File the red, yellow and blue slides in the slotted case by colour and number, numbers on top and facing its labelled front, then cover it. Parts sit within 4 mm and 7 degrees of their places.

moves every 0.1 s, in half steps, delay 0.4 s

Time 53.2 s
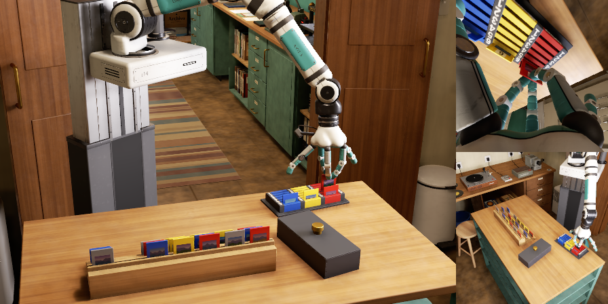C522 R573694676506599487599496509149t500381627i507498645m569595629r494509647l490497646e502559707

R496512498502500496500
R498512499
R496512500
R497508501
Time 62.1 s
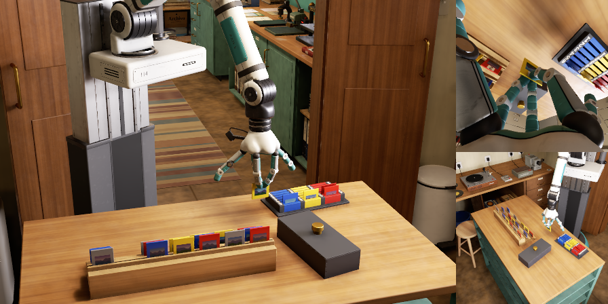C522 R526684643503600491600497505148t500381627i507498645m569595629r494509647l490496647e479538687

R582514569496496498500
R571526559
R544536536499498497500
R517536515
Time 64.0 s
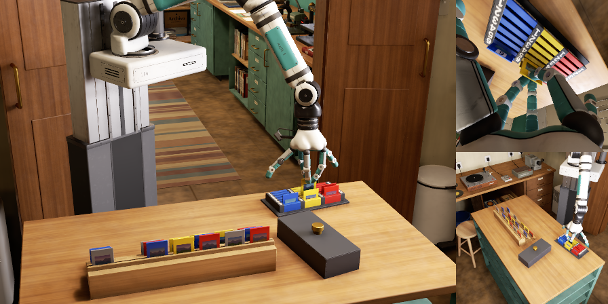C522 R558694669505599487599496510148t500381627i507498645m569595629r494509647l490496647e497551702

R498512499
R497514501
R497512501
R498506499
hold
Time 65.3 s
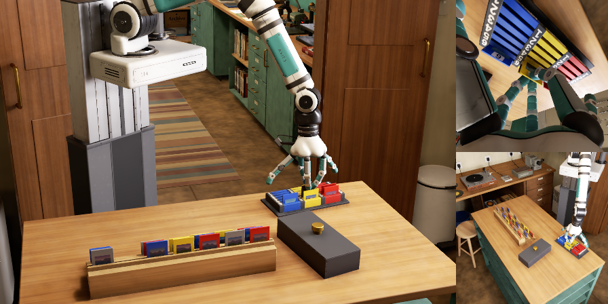C522 R558699668505599487599496511150t500381627i508497645m569595629r493510647l488495647e498555701

hold
hold
hold
Rr500500499
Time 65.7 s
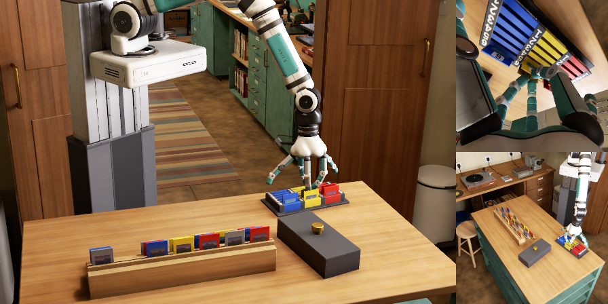C522 R558699668505599487599496511152t500381627i512496645m569595629r491513647l486495647e498555701

R497494501
R496488500
R490472488
R481450472502502501500
R466438447
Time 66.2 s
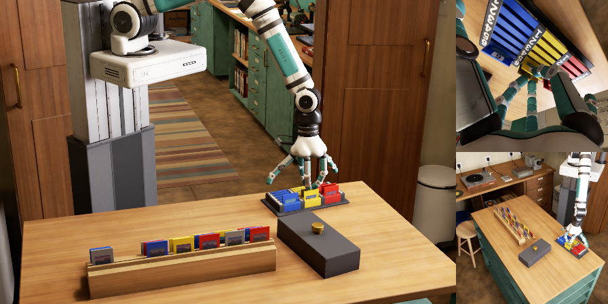C522 R558699668505599487599496511152t500381627i513496646m569595629r491513647l485495647e498555701

R448444417504504502500
R435460398506506501500
R432480391506506501500
R432492391505506503500
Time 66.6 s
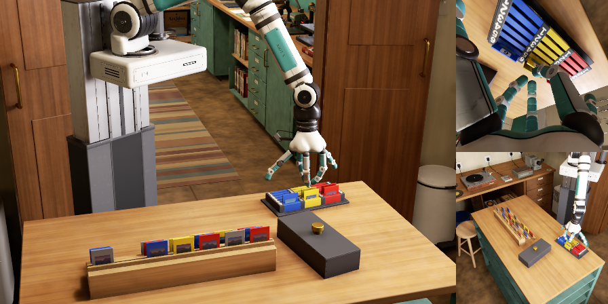C522 R556693665505599488599496510152t500381627i513496646m569595629r491513646l485495647e495550700

R434496392505506503500
R432498391505506503500
R431498393505506503500
R431498393505506503500
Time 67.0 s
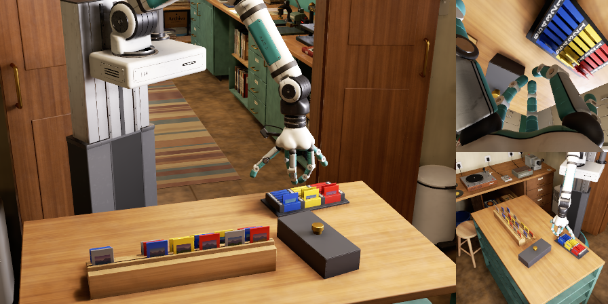C522 R542684641504600492600497506152t500381627i513496646m569595629r491513646l485495647e484546686

R431500393504504502500
R438508401504504502500
R450520418504504502500
R465534446502504501500
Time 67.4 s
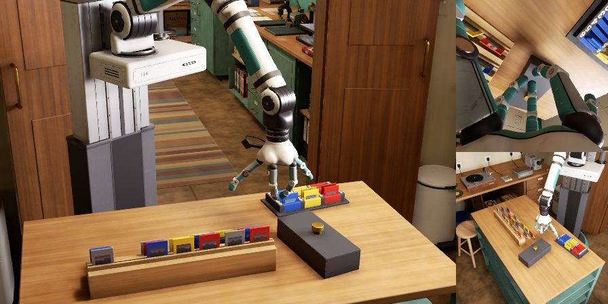C522 R530684620502600496600498502152t500381627i513496646m569595629r491513646l485495647e478550676

R483542476
R496538495
R499524502
R499510502
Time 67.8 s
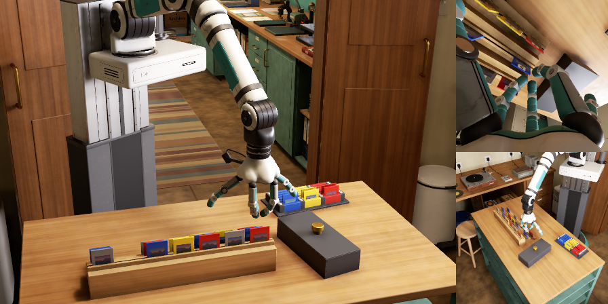C522 R517686598500600500600500499152t500381627i513496646m569595629r491513646l485495647e471561665

hold
R499500502
hold
hold
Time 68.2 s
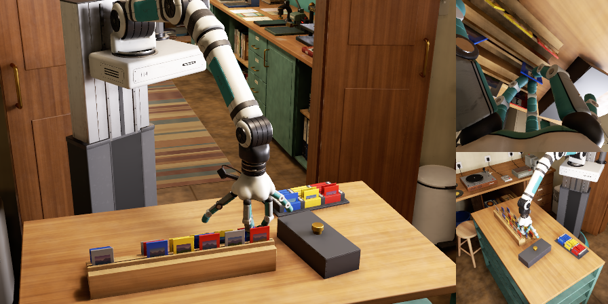C522 R515694595500600500600500498152t500381627i513496646m569595629r491513646l485495647e470568662

hold
hold
R498498504
hold
R499498502
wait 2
Ri497501500r502498500l503501500
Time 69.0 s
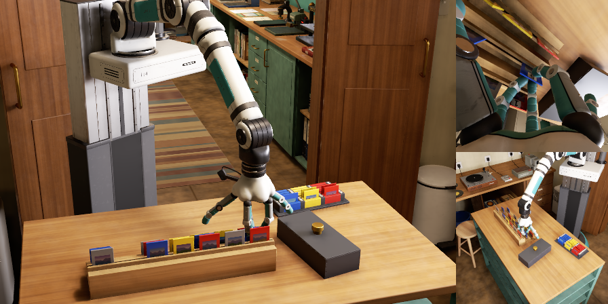C522 R515695595500600500600500497152t500381627i513496646m569595629r491513646l485495647e471568662

hold
Ri497501499r502498500
Ri495501498r501497500l503501499
Ri495501498r501497500l504501499
Ri496501498r501497500l504501499
Ri496502498r502497499l504502499
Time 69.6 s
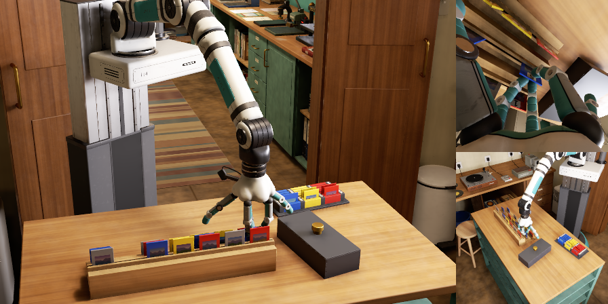C522 R515695595500600500600500498150t500381627i511497646m569595629r492511646l488496647e471568662

Ri496502498r503496498l505502498
Rr503496498l505502497
Ri495502498l506503497
Ri495502497r502495498l506504497
Ri494502496r502495497l505504496
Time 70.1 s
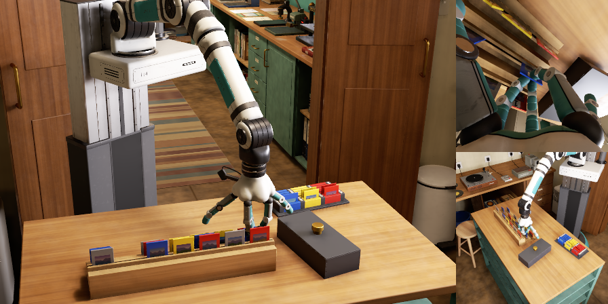C522 R515695595500600500600500498149t500381627i508497645m569595629r494509647l490496647e471568662

R499496502r503494497l505505496
R499490502
R498482504
R502462510
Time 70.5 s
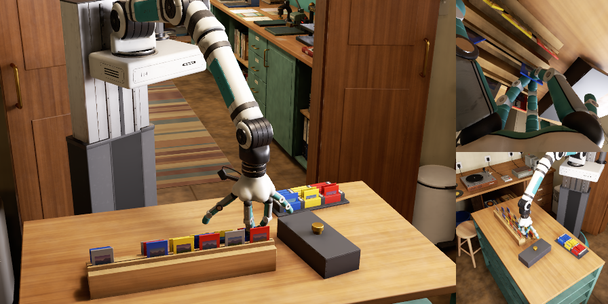C522 R515695595500600500600500498148t500381627i508498645m569595629r495509647l491497647e471568662

R507442522498498499500i494501496
R522436554496496498500
R534442587496496498500
R542462607494496499500i495500497
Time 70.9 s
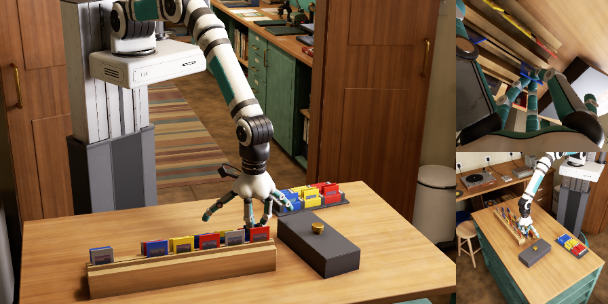C522 R515693596500600500600500497148t500381627i508498645m569595629r495509647l491497647e471567662

R545482615494494499500i495500498
R548494617495494497500i496500499
R547498616495494497500i496501499
R545500615495494497500r502495497
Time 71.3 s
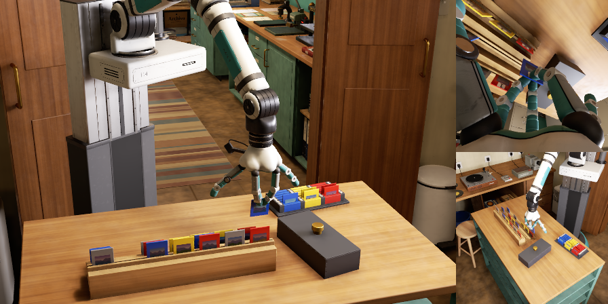C522 R522680613502600496600498501148t500381627i507497645m569595629r495509647l491497647e473548673

R547506616495494497500i494502497
R544524612495494497500i494503496
R540540601496496498500
R526554572498496499500i494503496
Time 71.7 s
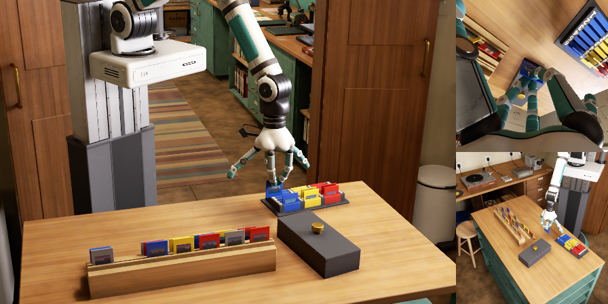C522 R531679636503600492600497505148t500381627i508497646m569595629r495509647l491497646e478541684

R513556540498498499500
R503542517
R500522504
hold
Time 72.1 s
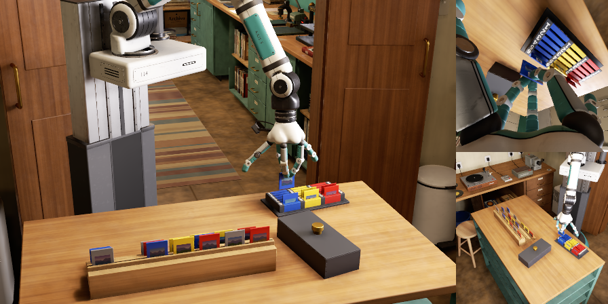C522 R541686659505599488600496509148t500381627i507498645m569595629r495509647l491498647e486540696

R496500500
hold
hold
hold
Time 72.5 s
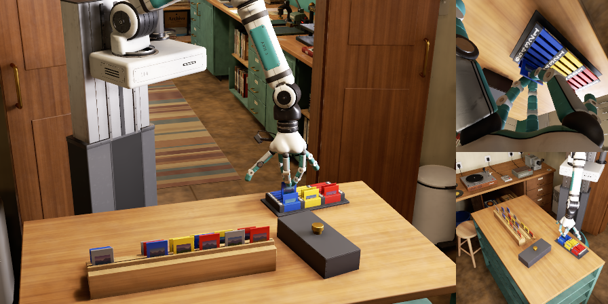C522 R542694662505599487600496509148t500381627i507498645m569595629r495509647l491498647e491546697

hold
hold
R496498498
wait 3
R497502501502502496500
R496508500504506493500
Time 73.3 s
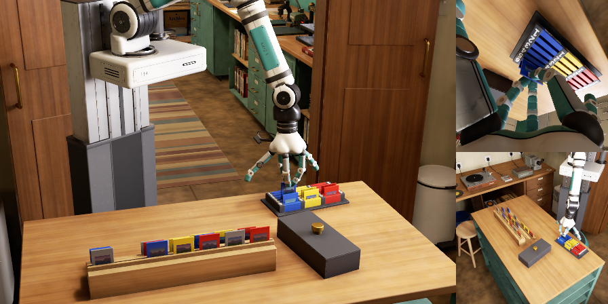C522 R542694662505599487600496509148t500381627i507498645m569595629r495509647l491498647e491546696

R496512500
R496512498
R498512499
R497512501
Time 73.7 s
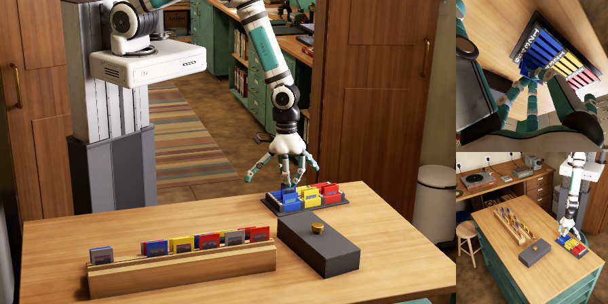C522 R542695662507599488600493507148t500381627i507498645m569595629r495509647l491498646e491546696

R497508501
hold
hold
hold
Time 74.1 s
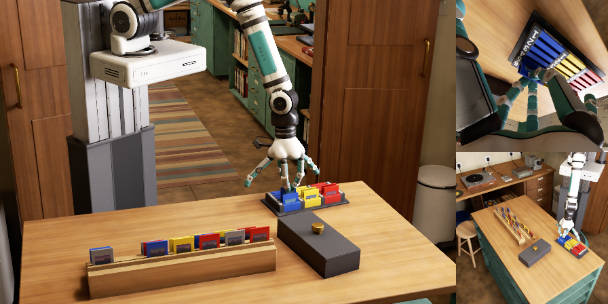C522 R542698662508599489600493506148t500381627i507498645m569595629r495509647l491498646e491548695

Ri503500500r497502500l497499500
hold
Ri503500500l497499500
Ri503499500r498502500l497499500
Ri503498500r498502500l497499500
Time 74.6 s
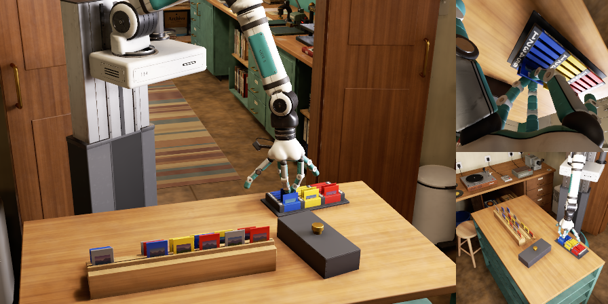C522 R542699662508599489600493506149t500381627i508498645m569595629r494510647l490497647e492549695

Ri503498501r498502500
Rl498499500
hold
Ri501499501
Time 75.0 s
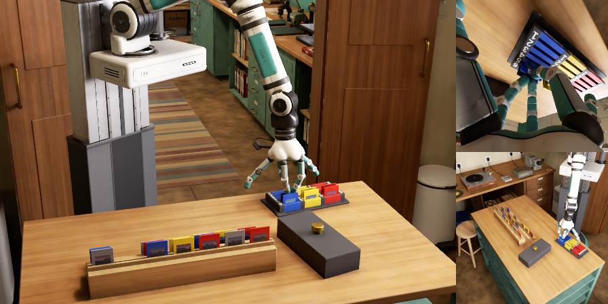C522 R542699662508599489600493506151t500381627i511498645m569595629r492512647l487496646e492549695

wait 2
R497490501
R495482497
R484464487
R467450472
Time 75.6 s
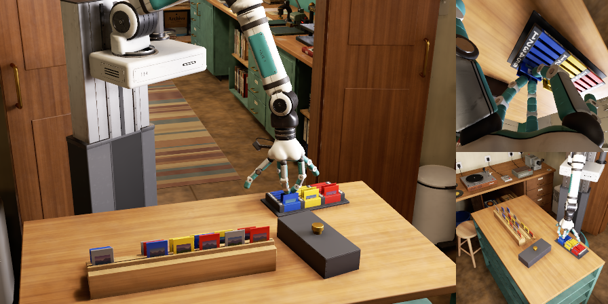C522 R542699662508599489600493506152t500381627i514496646m569595629r490513647l484495646e492549695

R442450446502502501500
R419460425504502502500
R408476415505502503500
R408490413504504505500
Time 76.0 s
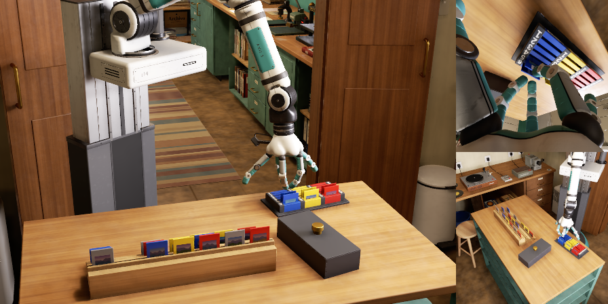C522 R540693660508599489600493506152t500381627i514496647m569595629r490513647l484495646e490546695

R407496414503504504500
R407498414504502502500
R407498414504502502500
R407498414503504504500
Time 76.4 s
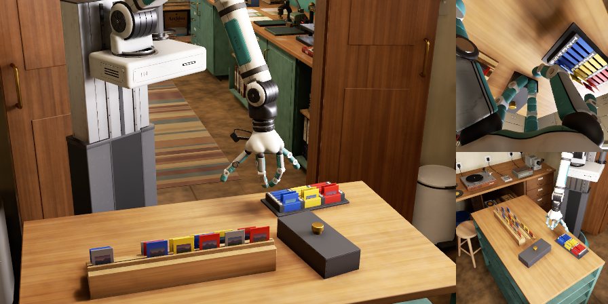C522 R523686643506599492600494505152t500381627i514496647m569595629r490513647l484495646e479538687

R407498414
R408498413501502503500
R407498414503502504500
R407498414503504504500
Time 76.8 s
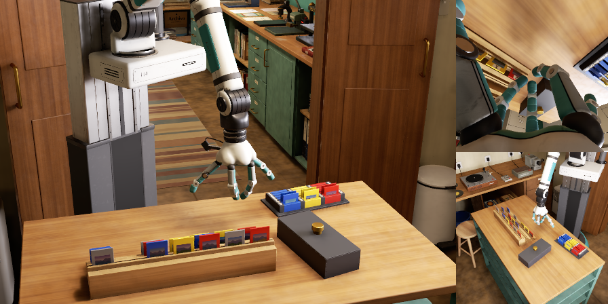C522 R500686622504600495600496502152t500381627i514495647m569595629r490513647l484495646e465540673

R408500415503504504500
R408498415
R410498416501502503500
R413502420503504504500
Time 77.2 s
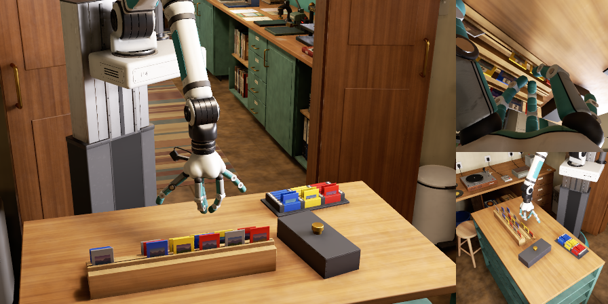C522 R480686602502600497600498500152t500381627i514495647m569595629r490513647l484495646e453545663

R432510439
R456520459
R480530483500500500500
R495534497
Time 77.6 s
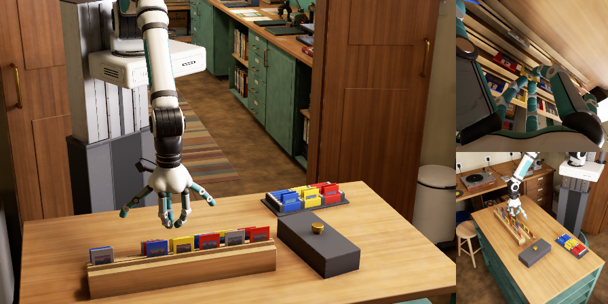C522 R462686585501600499600499498152t500381627i514495647m569595629r490513647l484495646e445551657

R501524503
R501510503
R500504504
hold
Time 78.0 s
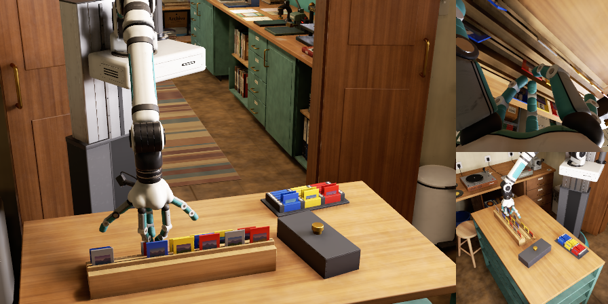C522 R454692577501600501600499498152t500381627i514495647m569595629r490513647l484495646e439560652

R499498502
hold
hold
hold
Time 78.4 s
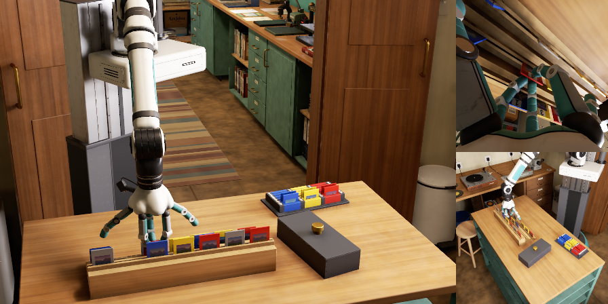C522 R454695577500600500600500498152t500381627i514495647m569595629r490513647l484495646e439563651

R500498504
R502498505
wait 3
Ri497501500r502498500l503501500
hold
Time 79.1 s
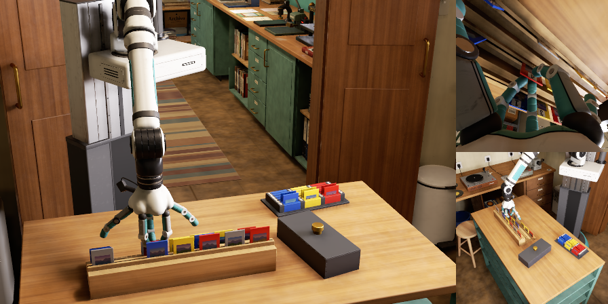C522 R454695577500600500600500498152t500381627i514495647m569595629r490513647l484495646e440563651

Ri497501499r502498500
Ri495502498r502497500l503501500
Rl503501500
Ri496501498r502497499
Ri496501498r503496498l504501499
Ri496501498r503496498l504501499
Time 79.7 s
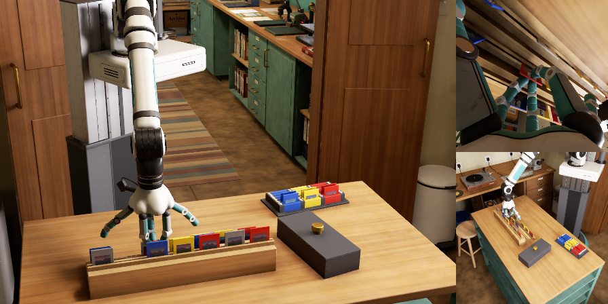C522 R454695577500600500600500498151t500381627i511496647m569595629r492512647l487496647e440563651

Rr503495498l504502498
Rr502495497l505502498
Ri496502498r502494497l506503497
Rr502493496
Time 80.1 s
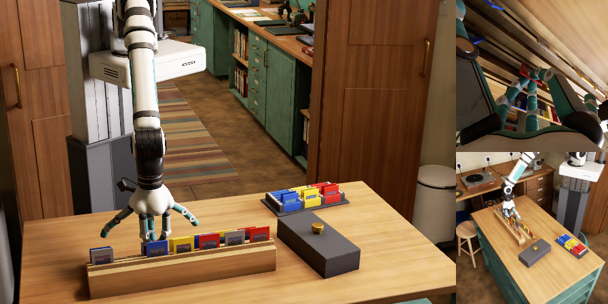C522 R454695577500600500600500498149t500381627i508497645m569595629r493510647l489496647e440563651

R501496503r502494497
R501490503i494502497r503495497
R501482503i494502496l505502497
R505462507
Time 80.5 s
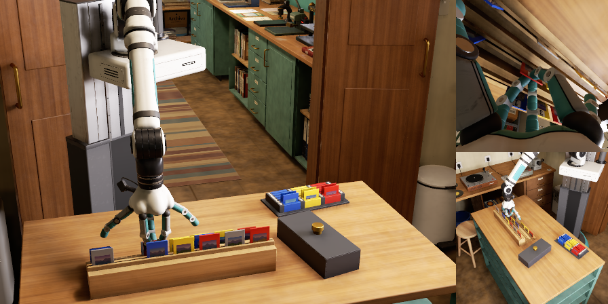C522 R454695577500600500600500498148t500381627i508498645m569595629r495509647l491496647e440563651

R516444517l506503496
R543444540498498499500r502494497
R569456562i494501497r502493497
R587472576498498499500l505503497
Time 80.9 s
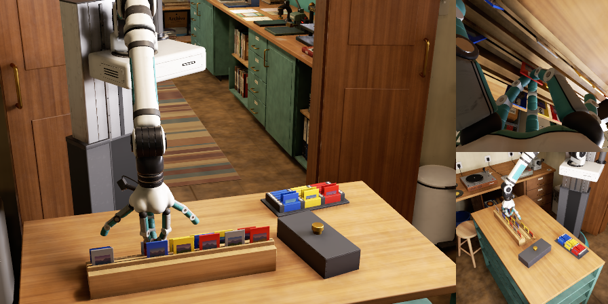C522 R454693577500600500600500498148t500381627i508498645m569595629r495509647l491496647e440561651

R593488581496498498500l506503497
R595498582498498499500
R595498582498496499500
R595498582496496498500
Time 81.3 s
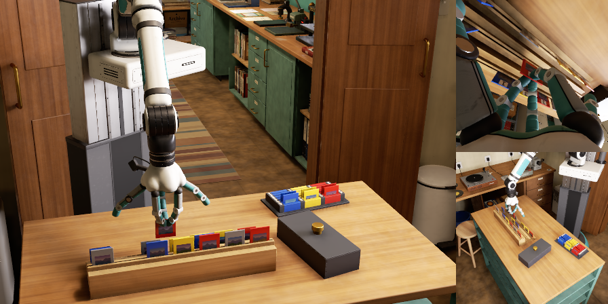C522 R466682587501600499600499498148t500381627i508498645m569595629r495508647l491496646e446547660

R594498584
R592498583498498499500
R593498581496496498500
R595498582497496496500
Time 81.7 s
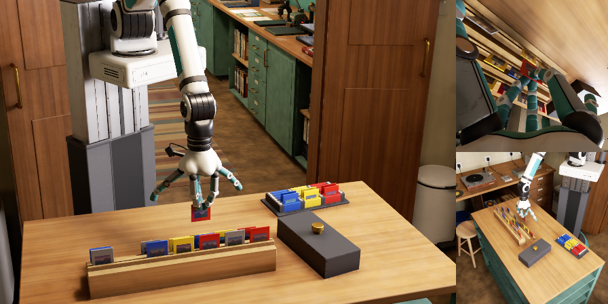C522 R487681606501600496600499501148t500381627i508497645m569595629r495508647l491496647e458541669

R593498581
R593498581498498499500
R593500581496496498500
R593500581
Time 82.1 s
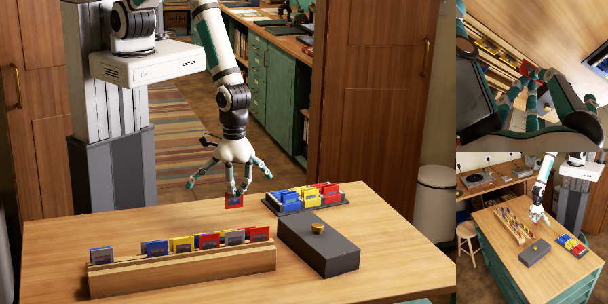C522 R506681622502600494600498503148t500381627i508497645m569595629r495508647l491496647e467538676

R593498581499496497500
R593498581497496496500
R592498580496498498500
R591498582498498499500
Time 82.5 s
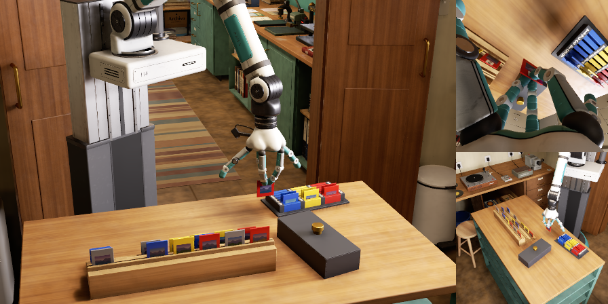C522 R527682640503600491600498505148t500381627i508497645m569595629r495508647l491496647e478538686

R592502580499496497500
R589516577497496496500
R579530569
R554544548498498499500
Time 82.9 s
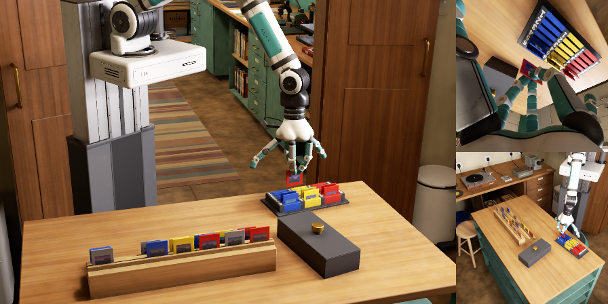C522 R548682658504599489600497507148t500381627i508497645m569595629r495508647l491496647e488541697

R528550525
R509536509
R499518502
hold
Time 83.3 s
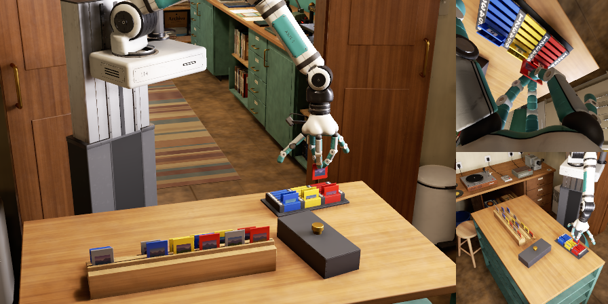C522 R570687677505599487600496509148t500381627i508497645m569595629r495508647l491496647e500553708

R496500500
hold
hold
hold
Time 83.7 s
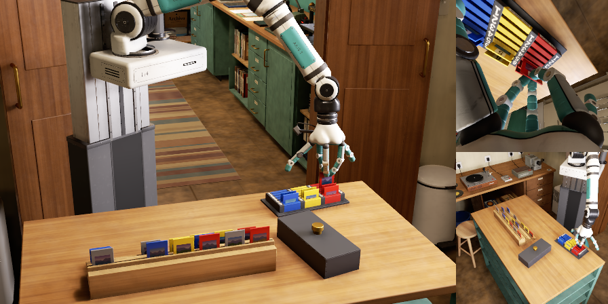C522 R572694679505599487599496509148t500381627i508497645m569595629r495508647l491496647e502557709

hold
R495498497
hold
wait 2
R498502499
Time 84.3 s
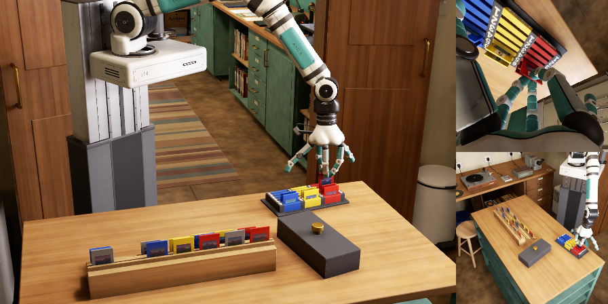C522 R572694679505599487599496510148t500381627i508497645m569595629r495508647l491496647e502557708

R498506499501498498500
R498510499
R497512501
R497514501
R498512499
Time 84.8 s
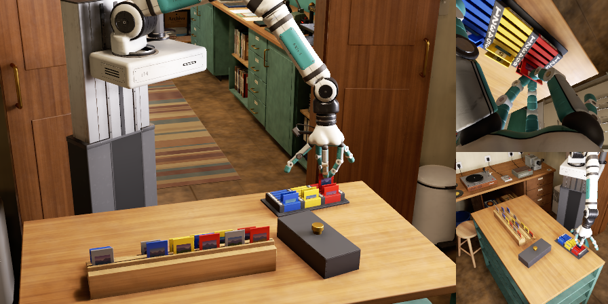C522 R572695679505599487599496510148t500381627i508497645m569595629r495508647l491496647e502558708

R498508499
hold
hold
hold
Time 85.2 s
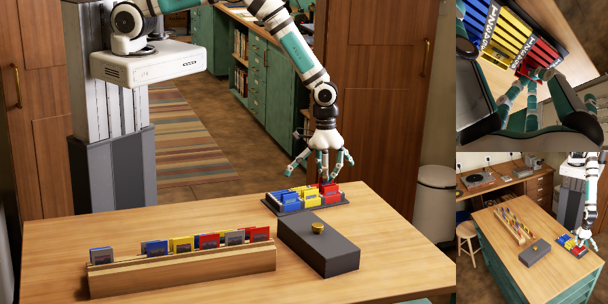C522 R572698679506599488599496510148t500381627i508497645m569595629r495508647l491496647e503561708

Ri503499500r497502500l497500500
Rr498502500
Rr498502500l497500500
Ri503499500r498502500l497500500
Ri503499501r498502500l497500500
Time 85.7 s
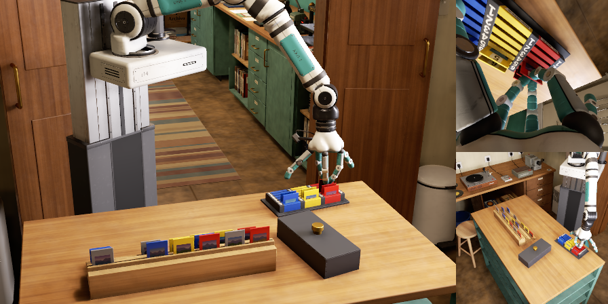C522 R572699679506599488599496510148t500381627i508497645m569595629r495508647l491496647e503561708

Ri503499501r498502500l497499500
Rr498502500
Ri501500501r499501500
Rl499500500
